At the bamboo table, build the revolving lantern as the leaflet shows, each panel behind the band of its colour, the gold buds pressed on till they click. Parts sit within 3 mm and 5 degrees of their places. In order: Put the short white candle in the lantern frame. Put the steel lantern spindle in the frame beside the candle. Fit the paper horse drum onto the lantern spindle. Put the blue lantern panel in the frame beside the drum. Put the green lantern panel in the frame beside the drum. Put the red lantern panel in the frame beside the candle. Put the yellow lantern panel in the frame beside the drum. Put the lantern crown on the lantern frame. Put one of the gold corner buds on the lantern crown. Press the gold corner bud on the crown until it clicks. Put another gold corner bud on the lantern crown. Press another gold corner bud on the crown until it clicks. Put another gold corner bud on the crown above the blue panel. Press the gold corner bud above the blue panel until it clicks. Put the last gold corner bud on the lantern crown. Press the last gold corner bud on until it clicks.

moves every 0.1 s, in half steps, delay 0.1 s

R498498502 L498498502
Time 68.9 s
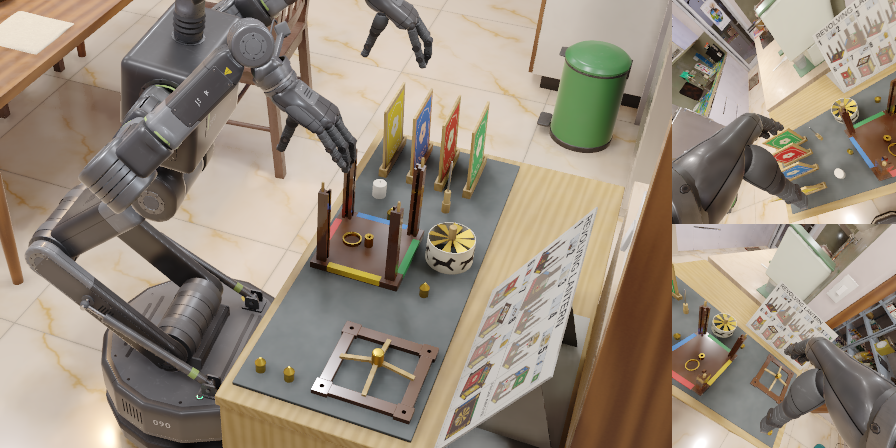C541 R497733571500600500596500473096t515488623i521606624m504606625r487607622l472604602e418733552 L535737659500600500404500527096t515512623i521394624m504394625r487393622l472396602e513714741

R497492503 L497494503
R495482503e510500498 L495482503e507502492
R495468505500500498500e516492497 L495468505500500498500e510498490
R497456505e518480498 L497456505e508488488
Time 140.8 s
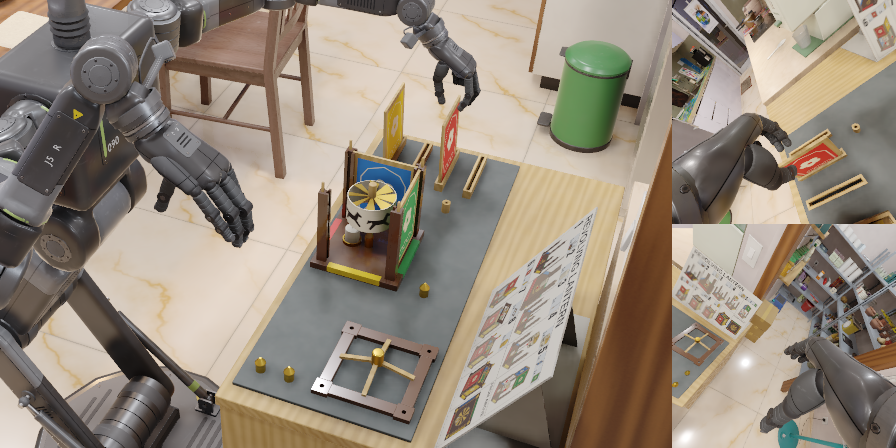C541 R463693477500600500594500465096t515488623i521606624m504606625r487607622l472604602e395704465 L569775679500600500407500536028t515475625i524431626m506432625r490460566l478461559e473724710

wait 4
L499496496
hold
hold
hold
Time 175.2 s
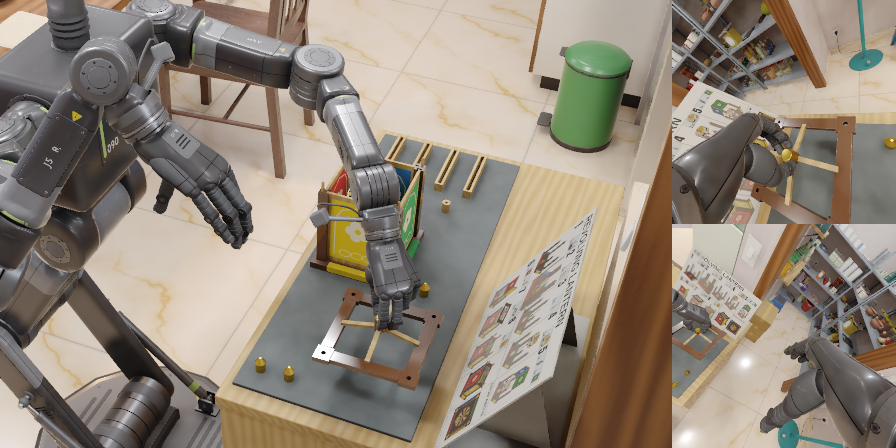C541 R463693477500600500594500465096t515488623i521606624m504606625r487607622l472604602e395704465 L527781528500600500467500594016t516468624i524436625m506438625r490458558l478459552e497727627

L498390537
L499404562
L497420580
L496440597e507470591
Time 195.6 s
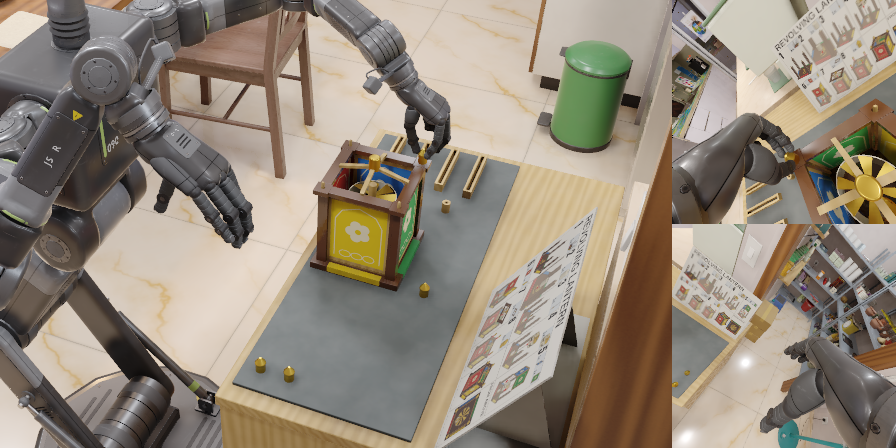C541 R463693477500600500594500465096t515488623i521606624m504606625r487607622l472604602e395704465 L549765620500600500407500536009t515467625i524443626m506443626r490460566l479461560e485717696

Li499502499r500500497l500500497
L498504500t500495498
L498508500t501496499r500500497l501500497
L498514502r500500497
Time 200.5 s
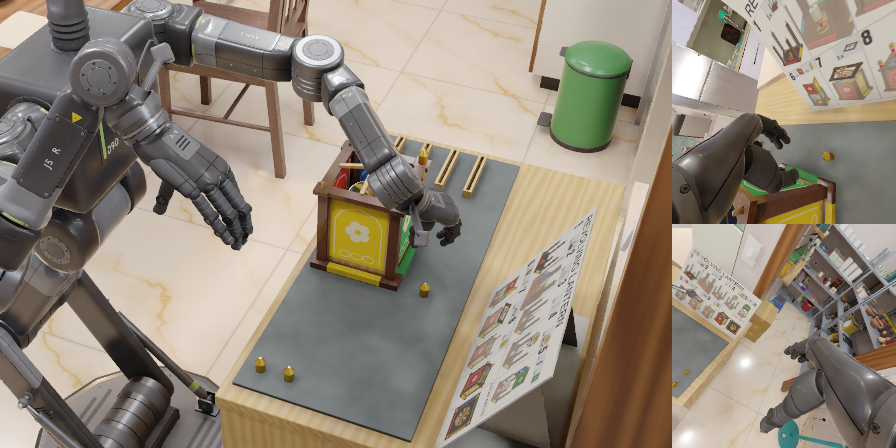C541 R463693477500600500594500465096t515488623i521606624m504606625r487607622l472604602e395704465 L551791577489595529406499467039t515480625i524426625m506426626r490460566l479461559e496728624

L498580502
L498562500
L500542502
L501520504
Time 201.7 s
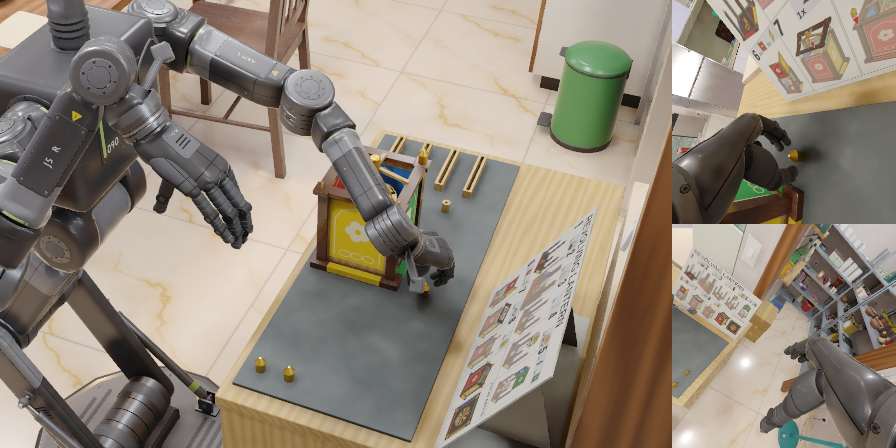C541 R463693477500600500594500465096t515488623i521606624m504606625r487607622l472604602e395704465 L551814577489595530406500467028t515474625i524431625m506432626r490460566l479461559e491741618

L498520502t501490497i500505499m500505498r500500498l500500499
Lt500501500i500501500m500501500r501500500l500500501
Lr500500501l500500501
Lm500498501r500500501
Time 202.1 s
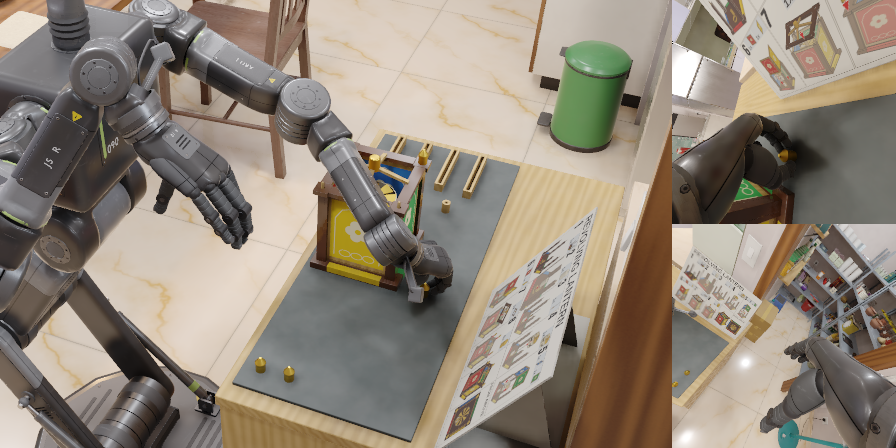C541 R463693477500600500594500465096t515488623i521606624m504606625r487607622l472604602e395704465 L551817577490595530405500467024t515472624i524433625m506434625r490460566l479461560e490743616

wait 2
Lt500494500i500505500m500505500
hold
Lt500494500i500505500m500505500
Lt500495500i500505500m500505500
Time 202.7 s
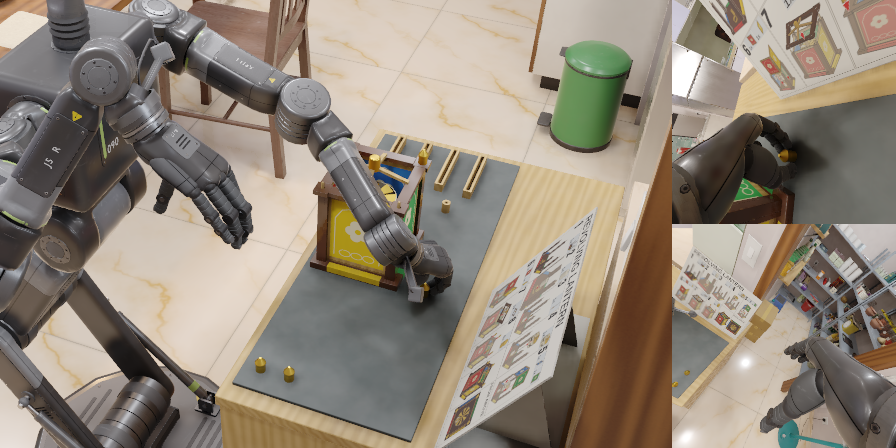C541 R463693477500600500594500465096t515488623i521606624m504606625r487607622l472604602e395704465 L551817577490595530405500467017t515469624i524437625m506437625r490460566l478461560e490743617

Lt500496500i500505500m500505500
Lt500501500i500505500m500501500
Lt500496499i500501500m500502499
Lt501491497i499502499m500503498r500500497l501500498
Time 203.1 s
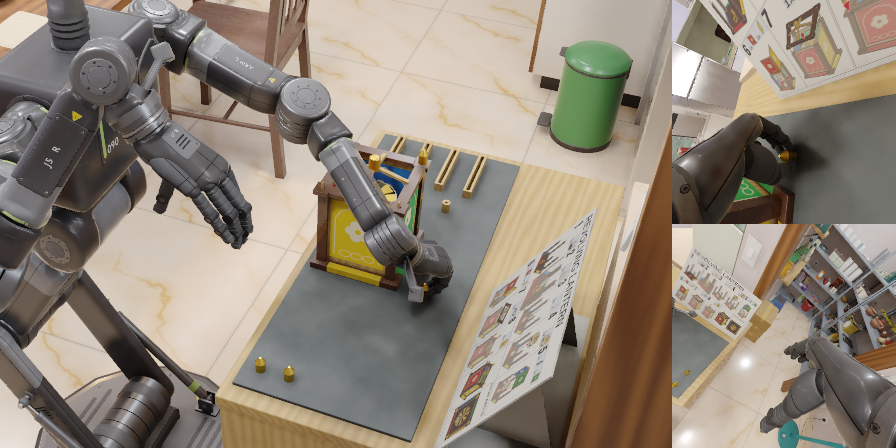C541 R463693477500600500594500465096t515488623i521606624m504606625r487607622l472604602e395704465 L551817577490595530405500467014t515469625i524441626m506440626r490460566l478461560e490743617

L498492502t501491498i499501499l501500497
L498482502i499503499m500504499r500500497
L499478504i500504499r500500497l500500497
L498486502m500505498r500500497
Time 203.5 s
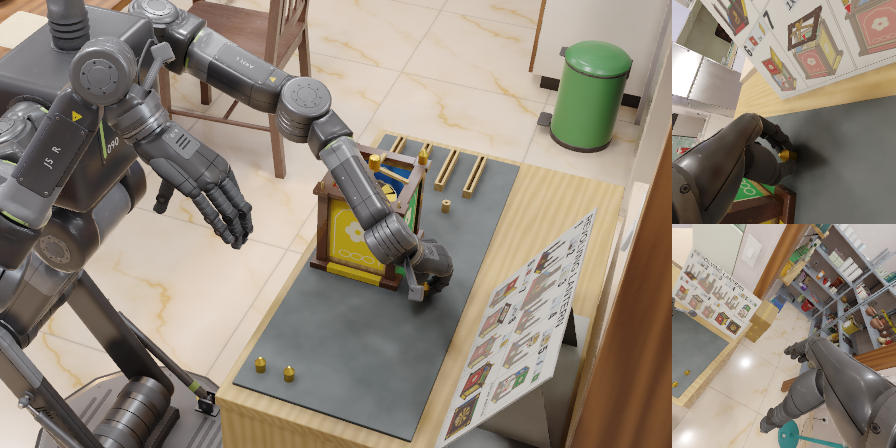C541 R463693477500600500594500465096t515488623i521606624m504606625r487607622l472604602e395704465 L551815577490595530405500467012t515466624i523439626m506440626r490460563l479461557e491741618

L498494502t500493498r500500497l500500498
Lr500499498l501499498
Lr500499498
Lt500492498l500499498
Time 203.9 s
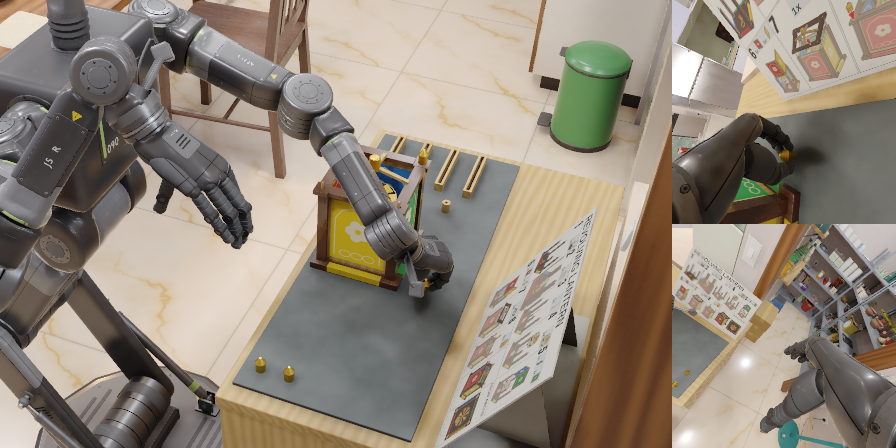C541 R463693477500600500594500465096t515488623i521606624m504606625r487607622l472604602e395704465 L551814577490595530405500467011t515467625i524440626m506441625r490459559l479460554e491741618

Lr500499498
Ll500499499
hold
L498488502
L498468502e508476509
L498442502e514460516
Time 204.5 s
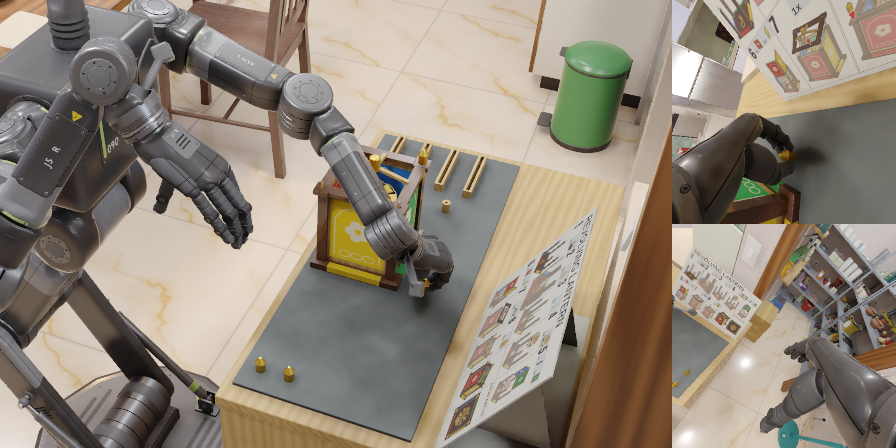C541 R463693477500600500594500465096t515488623i521606624m504606625r487607622l472604602e395704465 L551813577490595530405500467011t515467625i524440626m506440625r490458558l479459553e492739619

L499416504e519448521
L498398502
L497388505498502500500
L491386506498508500500
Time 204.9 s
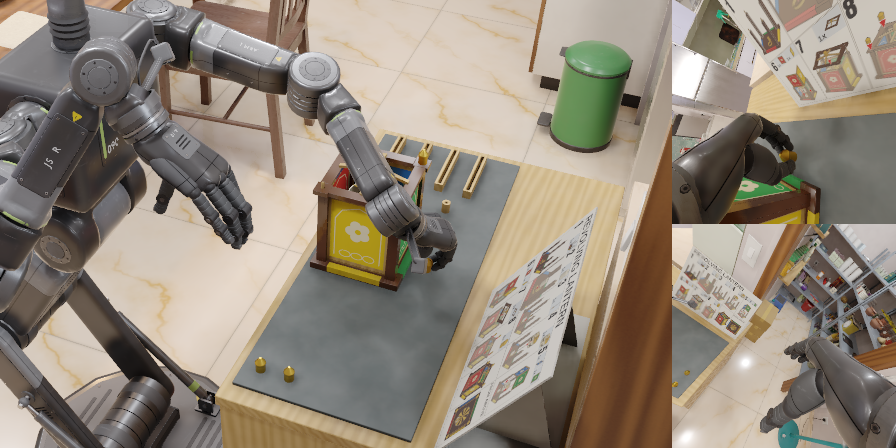C541 R463693477500600500594500465096t515488623i521606624m504606625r487607622l472604602e395704465 L551795577490595530405500468011t515467625i524440626m506440625r490458558l479459553e496727624

L484388510498518500500
L474396512496528499500e515434562
L468408515496534499500e509438572
L467422517496536499500e505450571
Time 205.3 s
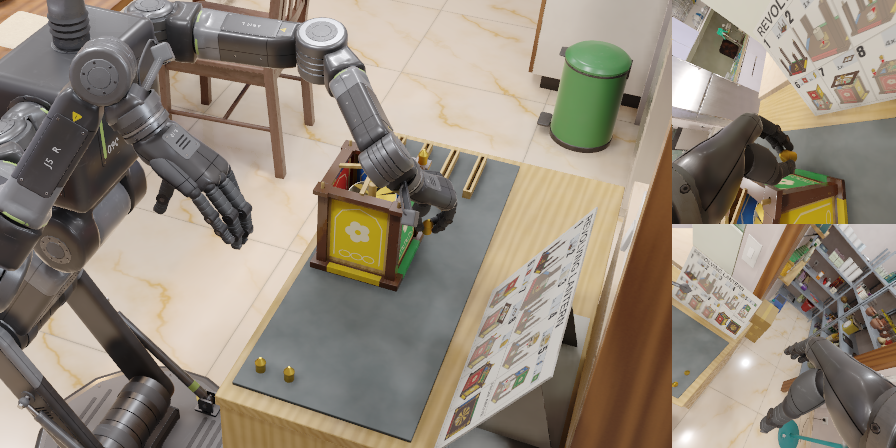C541 R463693477500600500594500465096t515488623i521606624m504606625r487607622l472604602e395704465 L548773578496596528402501482011t515467625i524440626m506440625r490458558l479459553e499714638

L467430517494538501500
L468432515494538501500
L468432515494538499500
L468446515494538499500
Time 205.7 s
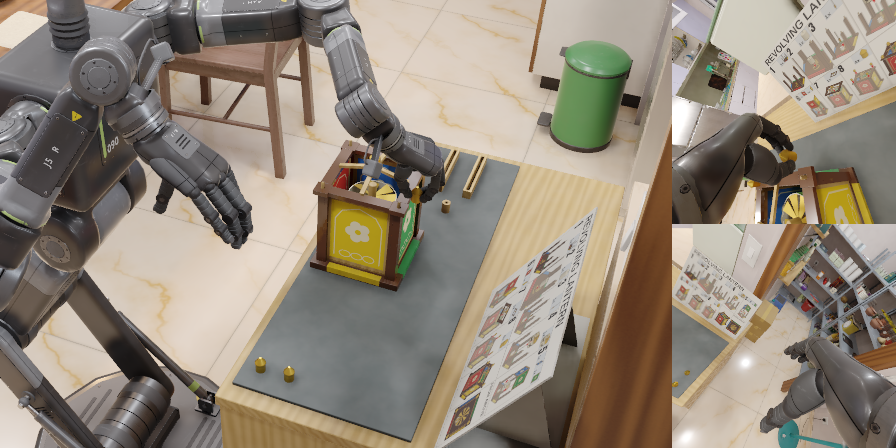C541 R463693477500600500594500465096t515488623i521606624m504606625r487607622l472604602e395704465 L541758581504597525400501510011t515467625i524440626m506440625r490458558l479459553e499707652

L467464517494538499500
L473498516496530501500
L484538510498518500500t501492498i499504499m500503499r499499499e498516529
L493560506498508500500e501524514
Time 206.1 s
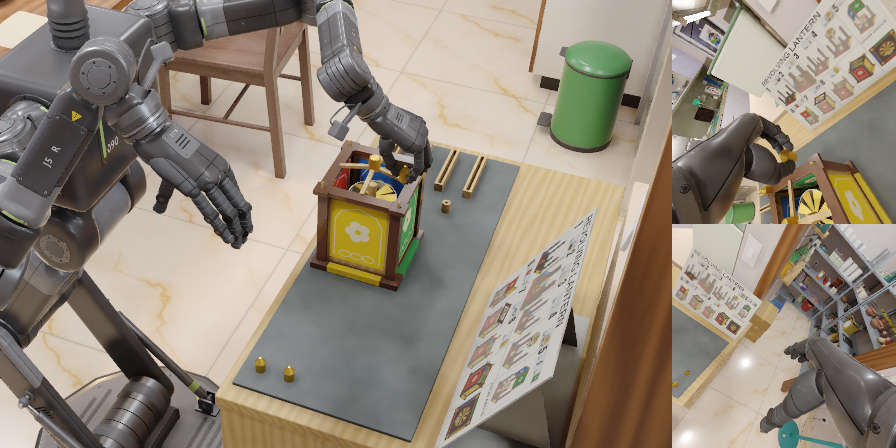C541 R462693477500600500594500465096t515488623i521606624m504606625r487607622l472604602e395704465 L536754584510598520406503533011t515467625i524440626m506440625r490458558l479459553e498707662

L497552503
L498532502
L498514502
hold
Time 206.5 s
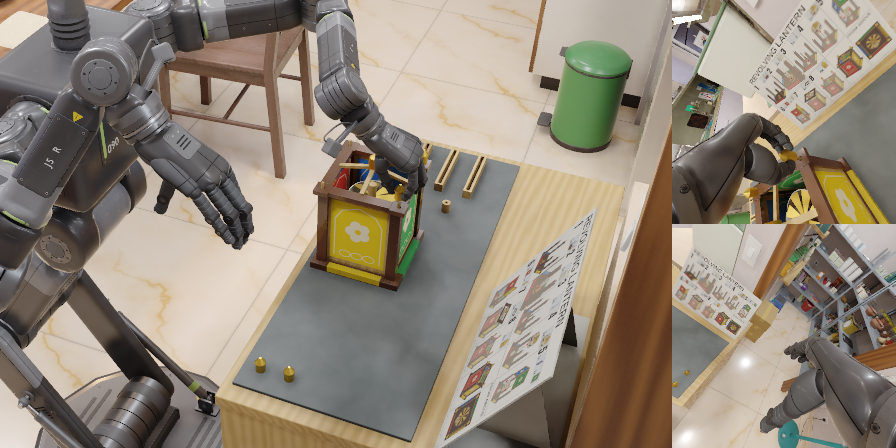C541 R463693477500600500594500465096t515488623i521606624m504606625r487607622l472604602e395704465 L535764584510598519406503535011t516467625i524440626m507440626r490458557l479459552e498711663

hold
hold
hold
hold
hold
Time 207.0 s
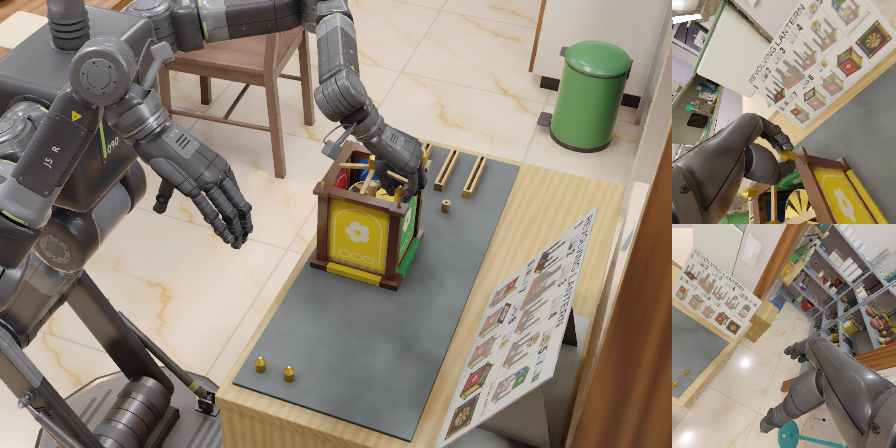C541 R463693477500600500594500465096t515488623i521606624m504606625r487607622l472604602e395704465 L535764584510598519406503535011t516467625i524440626m507440626r490458557l479459552e498711663

L499502504
L499506506
L499510506
L499512504
L498514502
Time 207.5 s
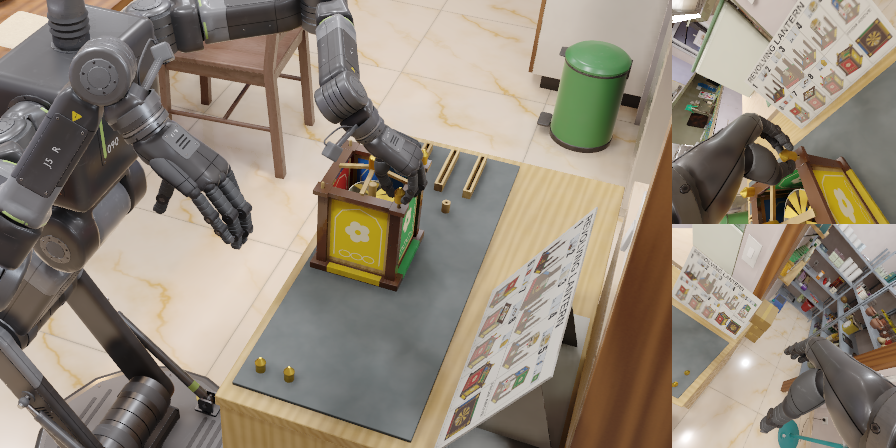C541 R463693477500600500594500465096t515488623i521606624m504606625r487607622l472604602e395704465 L535765584510598519406503535011t516467625i524440626m507440626r490458557l479459552e499712663

L498512502
L498506502
L498502502
hold
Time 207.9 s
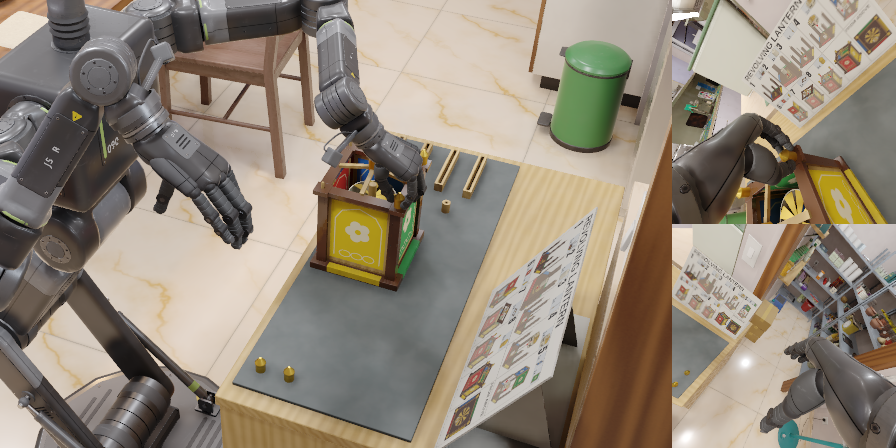C541 R463693477500600500594500465096t515488623i521606624m504606625r487607622l472604602e395704465 L535768584510598519406503535011t516466625i524440626m507440626r490458557l479459552e499713663

hold
Lt500494498m500503499
Lt500498500i500501500m500501500
Lt500501500i500499500m500499500
Lt500501500i500498500
Lt500502500i500498500m500498500
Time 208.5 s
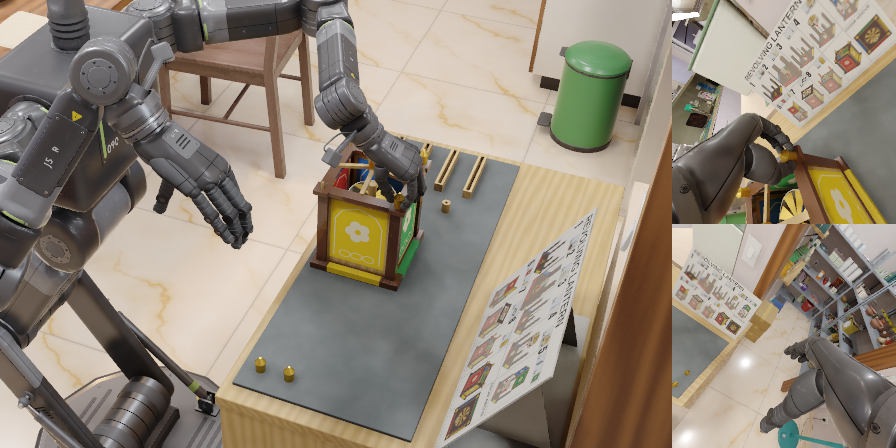C541 R463693477500600500594500465096t515488623i521606624m504606625r487607622l472604602e395704465 L535768584510598519406503535014t515468625i524439626m507439626r490458557l479459552e499713663

Lt500502500i500497500m500497500
Lt500505500i500494500m500494500r500501501l500500501
Lt500506500i500494500m500494500r500500502
Lt500504500r500502506l501503503
